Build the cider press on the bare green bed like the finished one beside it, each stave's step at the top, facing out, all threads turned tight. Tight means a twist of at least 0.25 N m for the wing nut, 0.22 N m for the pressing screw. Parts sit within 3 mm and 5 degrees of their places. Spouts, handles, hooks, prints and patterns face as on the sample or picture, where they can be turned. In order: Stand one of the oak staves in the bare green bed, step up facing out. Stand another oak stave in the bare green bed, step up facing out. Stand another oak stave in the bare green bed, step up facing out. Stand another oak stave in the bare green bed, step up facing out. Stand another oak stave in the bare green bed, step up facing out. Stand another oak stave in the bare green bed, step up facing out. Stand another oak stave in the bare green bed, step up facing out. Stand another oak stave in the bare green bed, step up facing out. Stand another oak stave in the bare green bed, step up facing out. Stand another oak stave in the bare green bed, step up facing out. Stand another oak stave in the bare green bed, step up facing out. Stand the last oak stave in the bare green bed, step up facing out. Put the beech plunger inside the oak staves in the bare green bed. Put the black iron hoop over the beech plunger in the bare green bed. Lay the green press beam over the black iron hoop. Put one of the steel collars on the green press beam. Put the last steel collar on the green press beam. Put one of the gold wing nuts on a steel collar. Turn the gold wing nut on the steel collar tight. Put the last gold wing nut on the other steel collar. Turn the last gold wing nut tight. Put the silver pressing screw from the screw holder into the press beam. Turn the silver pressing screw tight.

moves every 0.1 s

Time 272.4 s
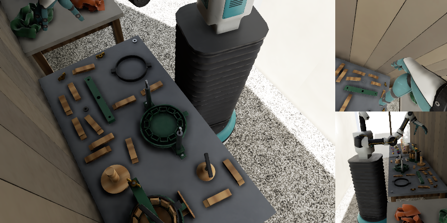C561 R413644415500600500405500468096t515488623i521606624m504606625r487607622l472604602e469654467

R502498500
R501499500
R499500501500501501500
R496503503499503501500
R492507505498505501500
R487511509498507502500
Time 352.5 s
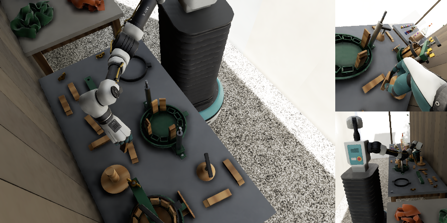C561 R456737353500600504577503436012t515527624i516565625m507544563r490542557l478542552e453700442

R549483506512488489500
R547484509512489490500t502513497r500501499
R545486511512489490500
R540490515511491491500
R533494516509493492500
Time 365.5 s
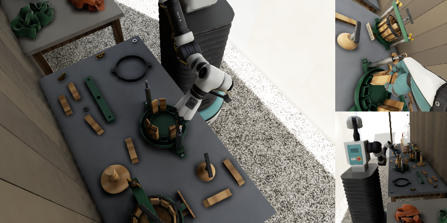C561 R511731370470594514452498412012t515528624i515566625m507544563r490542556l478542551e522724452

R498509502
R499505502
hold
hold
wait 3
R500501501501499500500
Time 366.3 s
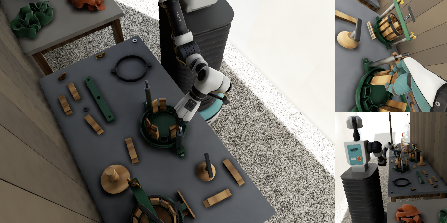C561 R511733371470594514452498412012t515528624i515566625m507544563r490542556l478542551e520725453

R499504501
R499506501501499500500
R500505501
R500505501
R501506501
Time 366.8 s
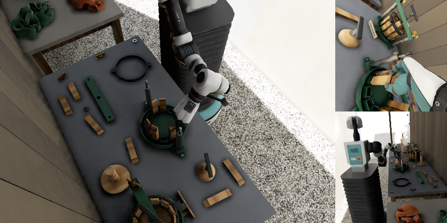C561 R510736370470594514453499411012t515528624i515566625m507544563r490542556l478542551e520726454

R500507501
R501508501
R500509501
R501509501
hold
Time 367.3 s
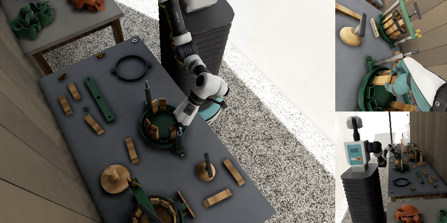C561 R510741370470594515453499411012t515528624i515566625m507544563r490542556l478542551e519728456

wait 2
R500499502t500506499i501493499
Rt499500500i500499500
Rt500498500i500502500
Rt500496500i500504500
hold
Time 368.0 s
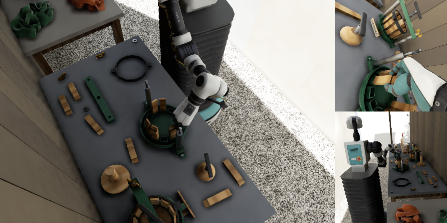C561 R510742371470594514453499412016t515526625i515568626m507544563r490542556l478542551e519728456

hold
hold
hold
R502494500m500500502r500499501l500499501
R505488498m500499503r500500502
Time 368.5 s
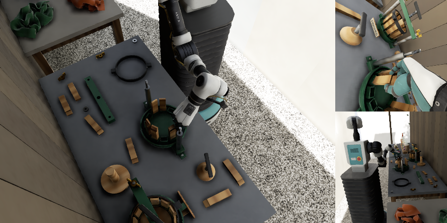C561 R510741370470594514453499412019t515523625i515570626m507544563r490542557l478542552e519728456

R508481497m500499506r500499504l500499501
R510475498500499499500m499499507l501499503
R505469503501498497500t500498500i500502500m499500506r501497504l501497504
R494462510502496495500m500500502r500498504l501498505
R480461508501495492500t500498500m500500502r500499503l500499504
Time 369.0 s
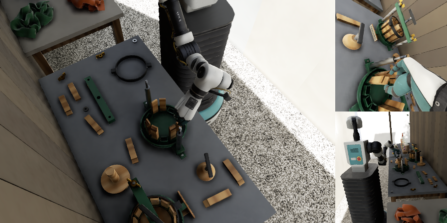C561 R511728371474595515457502410021t515522625i515572626m506543571r490539563l479539557e521724452

R468464496500496488500m500500502r500500502
R466480483499500487500r500501502
R470500474497504489500m500501502l501500501
R478514475496506493500
R485514483497505497500
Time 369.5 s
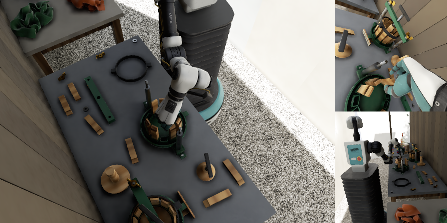C561 R498725362491599512455507411022t515521624i515573626m506544574r490540565l479539559e505720443

R491508492498503499500r500500501
R496503498
hold
hold
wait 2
B500500499
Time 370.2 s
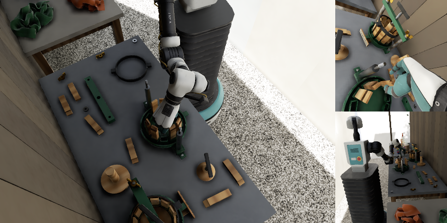C561 R496727360491599511453506412022t515521625i515573626m506544574r490540566l479539559e502720443

B500500491
B500500475
B500500457
B501499442
B501499434
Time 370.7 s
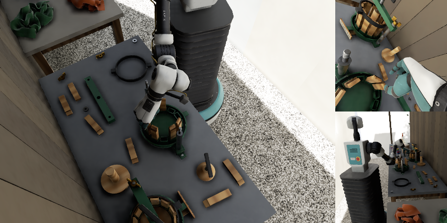C561 R475727366493599512442506419022t515521625i515573626m506544574r490540566l479539559e493720447

B501499430
B500500433
B500500441
B500500454
B501500470
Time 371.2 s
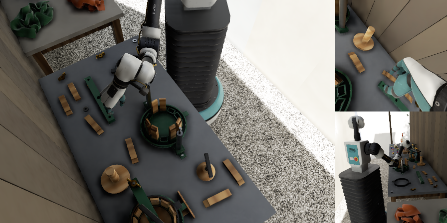C561 R445727381495599513428506431022t515521625i515573626m506544574r490540566l479539559e477720457

hold
hold
hold
hold
hold
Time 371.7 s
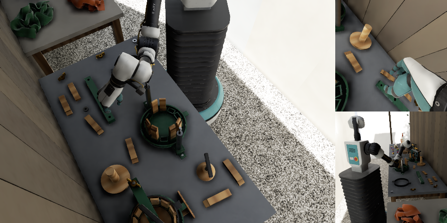C561 R442727382495599513426506433022t515521625i515573626m506544574r490540566l479539559e475720458

hold
hold
R495503500
R488509499499500500500
R476517498497500499500
R467522496495500498500
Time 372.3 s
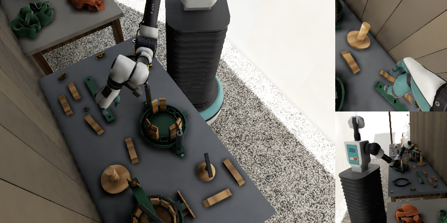C561 R439729382496599513426505433022t515521625i515573626m506544574r490540566l479539559e472721460

R460528495494500498500
R460532495493499498500
R465538496493499499500
R470541497494499499500
R479540498496500499500
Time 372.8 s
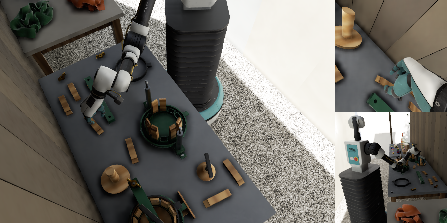C561 R419748379499600503427501432022t515521625i515573626m506544574r490540566l479539559e459723468

R486534498497500499500
R493525499
R497516500
R500509501
R501505501
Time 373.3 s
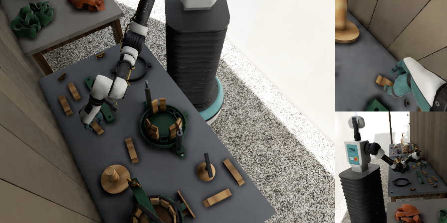C561 R415760378500600500427500432022t515521625i515573626m506544574r490540566l479539559e458725471

hold
hold
R501498501
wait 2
R501503501
R501509501
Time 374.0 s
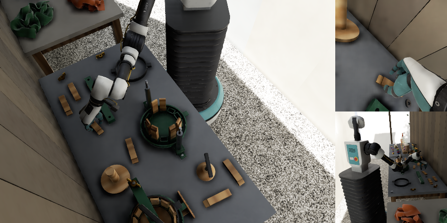C561 R415761378500600500427500432022t515521625i515573626m506544574r490540566l479539559e458725471

R502514501
R502514500
R501514500
R501511501
hold
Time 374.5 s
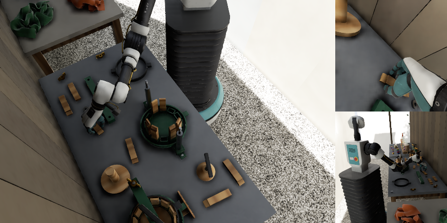C561 R415769378500600500427500432022t515521625i515573626m506544574r490540566l479539559e459726471

R501501502
hold
Rt500505500i500494500
hold
Rt500505500i500493500
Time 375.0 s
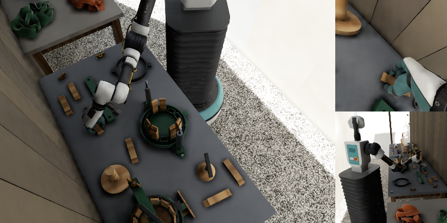C561 R415770378500600500427500432016t515525625i515569626m506544574r490540566l479539559e460726471

Rt500505500i500493500
Rt500502500i500498500
Ri500497499r500500499
R500493501m500500499l500500499
R499485503t500502499m500500498r500501498
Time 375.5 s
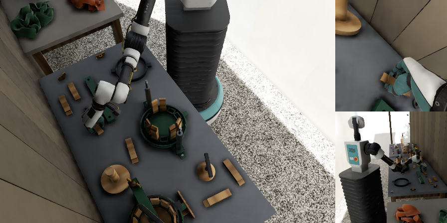C561 R415769378500600500427500432014t515526625i515566626m506544574r490540566l479539559e459726471

R496475505
R493470510
R490468513
R486469517
R486473518
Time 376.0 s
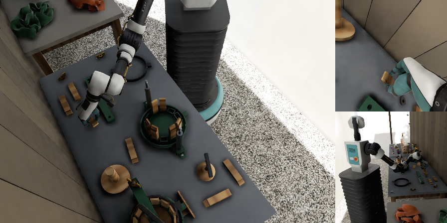C561 R411757382500600500427500432014t515525624i515566626m506544572r490541564l479539558e453725475

R486479518500501500500
R490486513
R495493507500500500500
hold
hold
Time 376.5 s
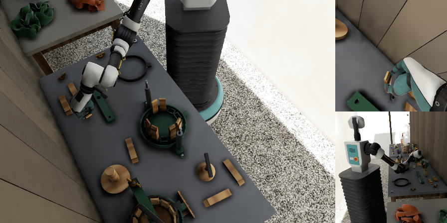C561 R406751387500600500427500432014t515525624i515566626m506544572r490541564l479539558e446724479

hold
hold
hold
R500498501
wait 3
Rt500505499i500497499l500500499
R501497501t501509498i501492498m500500498r500500498l500501498
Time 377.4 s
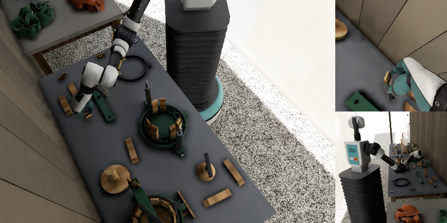C561 R406751387500600500427500432014t515525624i515565626m506544572r490541564l479539558e446724479

R503490501t501514497i502488497m500500497r500500497l501500497
R507482500499498499500i502487497m500500497l501501498
R518472499496494497500i502487496m500500497r500500497l501501498
R528468498494490495500t501513497m500500497r500500497l500500498
R536469497493486493500m500500497l500500498
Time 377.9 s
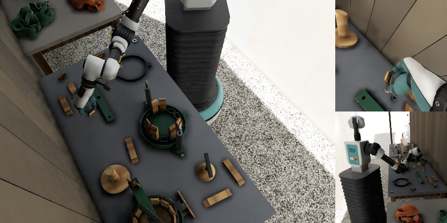C561 R414742386505600495433499426013t515527624i515564625m507544567r490541560l479540554e444723481

R539474497493484492500m500500497r500501497l500500498
R540479496493483491500
R541483496493483490500m500500497l500501498
R541486496494483490500r499501498
R541487496494483489500
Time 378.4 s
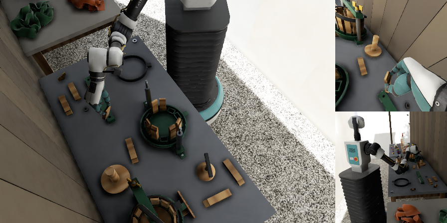C561 R432734384520597488454499411013t515527624i515564625m507544564r490542557l478541552e441723484

R541488495495483489500
R541490495495484489500
R541492495496484489500
R541493495496483488500
R541495494497483488500
